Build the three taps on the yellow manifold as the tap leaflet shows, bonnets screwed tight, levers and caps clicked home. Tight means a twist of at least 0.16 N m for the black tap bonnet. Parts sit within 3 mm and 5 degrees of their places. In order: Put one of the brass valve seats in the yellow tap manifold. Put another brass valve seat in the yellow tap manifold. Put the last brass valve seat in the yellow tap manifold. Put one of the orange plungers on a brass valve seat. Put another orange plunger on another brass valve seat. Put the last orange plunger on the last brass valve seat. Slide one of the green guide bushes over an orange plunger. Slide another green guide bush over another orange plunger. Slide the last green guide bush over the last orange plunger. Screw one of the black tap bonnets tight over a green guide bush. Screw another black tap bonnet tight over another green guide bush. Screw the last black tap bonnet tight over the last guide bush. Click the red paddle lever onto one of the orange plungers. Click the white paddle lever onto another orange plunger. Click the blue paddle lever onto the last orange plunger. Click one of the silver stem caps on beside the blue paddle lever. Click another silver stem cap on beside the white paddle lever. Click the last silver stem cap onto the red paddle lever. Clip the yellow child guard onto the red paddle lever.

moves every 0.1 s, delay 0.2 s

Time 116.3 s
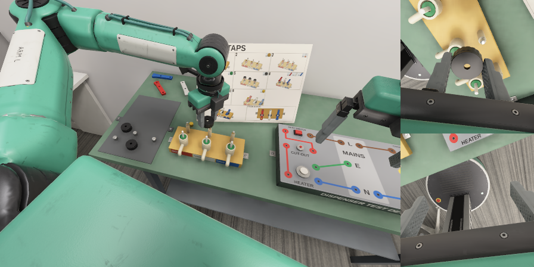C552 R571565293499600500591501458110e647524243 L509601341500600500578500563041e422534359 E525552

L528510480500493499500
L520512486500495499500
L510514492
L503515496500499500500
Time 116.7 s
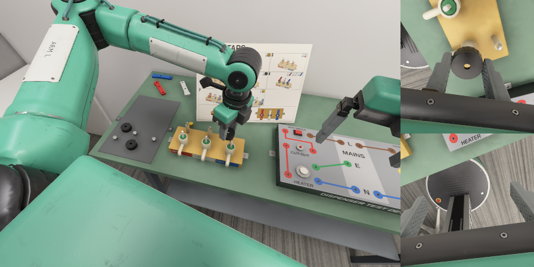C552 R571565293499600500591501458110e647524244 L523605332500600500570500571041e437535362 E525552

L500510499
hold
hold
hold
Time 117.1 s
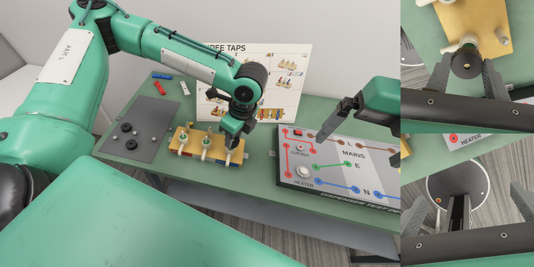C552 R571565293499600500591501458110e647524243 L525610331500600500569500572041e440538362 E525552

hold
hold
L498499500
hold
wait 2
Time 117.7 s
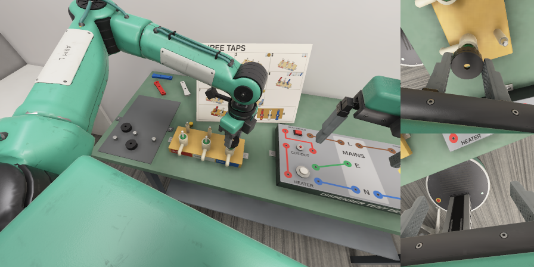C552 R571565293499600500591501458110e647524243 L525610331500600500569500572041e439538362 E525552

L499500499
L499501500
L498503500
L498504500
L499505500
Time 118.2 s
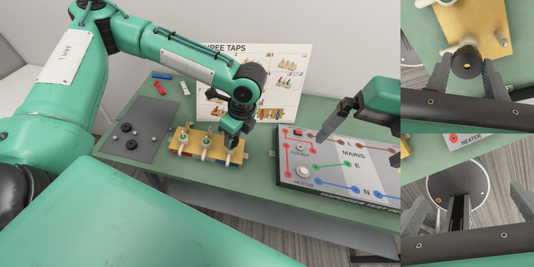C552 R571565293499600500591501458110e647524243 L525610331500600500569500572041e439538362 E525552

L500505499
L500505499
L499505499e502500500
L499505500
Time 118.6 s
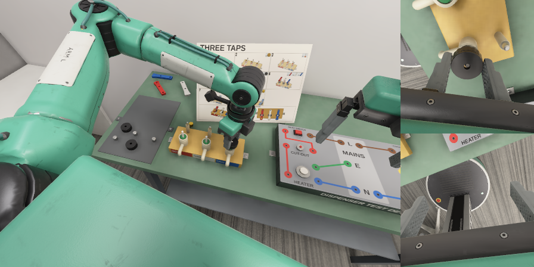C552 R571565293499600500591501458110e647524243 L525613331500600500569500572041e439540362 E525552

L500504500
L499505499
L499504499
L499504500
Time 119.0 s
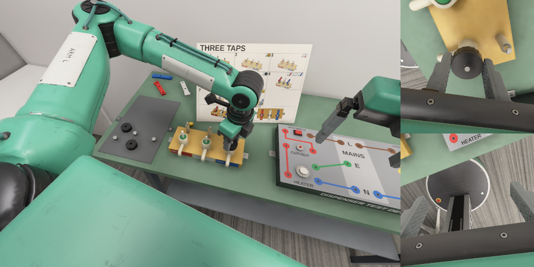C552 R571565293499600500591501458110e647524243 L525615331500600500569500572041e440540362 E525552

L499505500
L499504499
L499499499
hold
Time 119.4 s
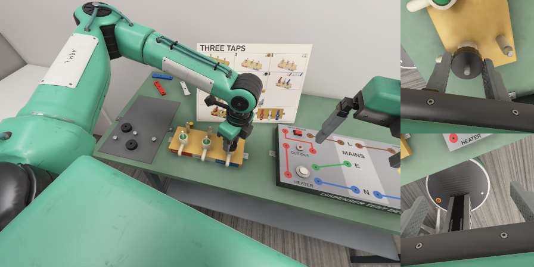C552 R571565293499600501591501458110e647524244 L525617332500600501569499572041e440541363 E525552

hold
hold
hold
hold
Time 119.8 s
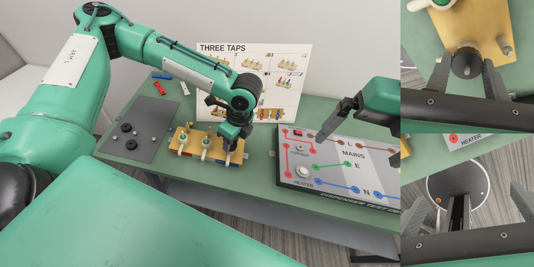C552 R571565293499600500591501458110e647524243 L524617331500600500569500572041e440541362 E525552

hold
hold
L500499499
L500498499
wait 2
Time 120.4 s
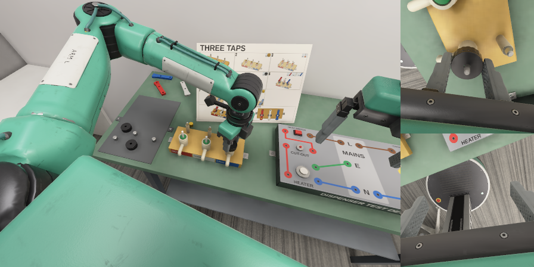C552 R571565293499600500591501458110e647524243 L525616331500600500569500572041e440541363 E525552

L499501500
L499503500
L499503499
L500502499
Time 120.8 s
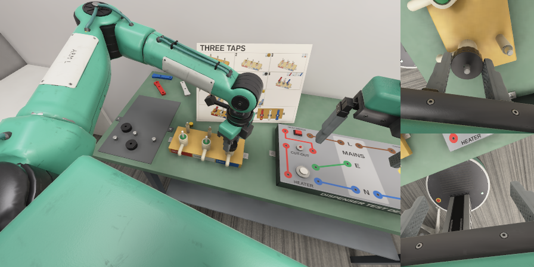C552 R571565293499600500591501458110e647524243 L525617331500600500569500572041e440541363 E525552

hold
L499500499
hold
hold
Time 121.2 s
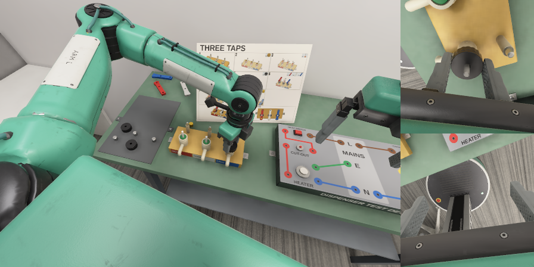C552 R571565293499600500591501458110e647524243 L525618331500600500569500572041e440542363 E525552

L499500499500503500506
L499501499500507500500
L499500499499517500500
L499501499499528500500
L499501499500541500500e501501500
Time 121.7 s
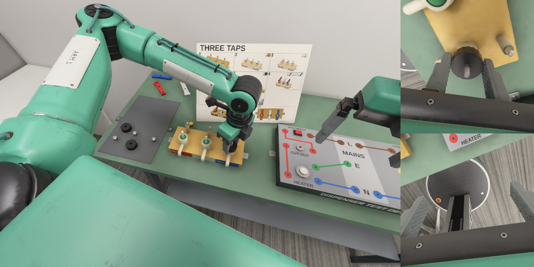C552 R571565293499600500591501458110e647524243 L525618331500600500578500563041e440542363 E525552

L499501499500552500500
L499501499499557500500
L499501499499558500500e501500500
L498501499500558500500
